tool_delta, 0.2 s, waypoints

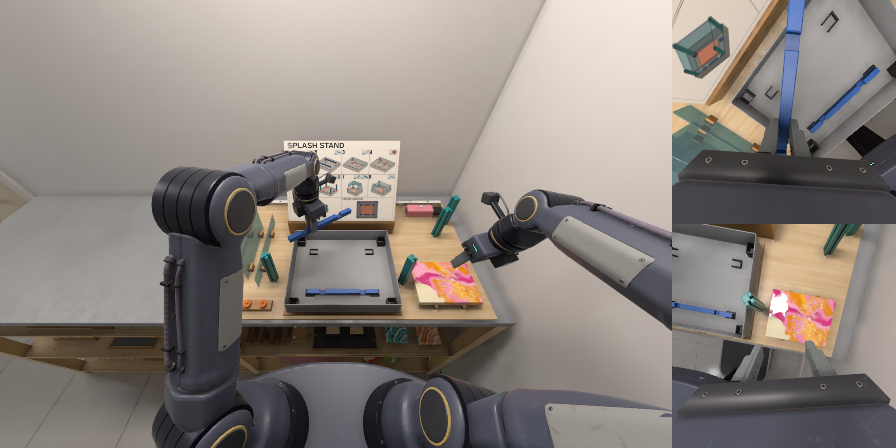R 330 470 316, -7 97 25, 96 0 26, 60. L -77 534 486, 3 100 -2, 58 -3 -81, 15. Base. Head 0 47. Camera 731, 0 73 68, 100 0 0

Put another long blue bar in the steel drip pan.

R500500500 L517503511500501519485 B500500500
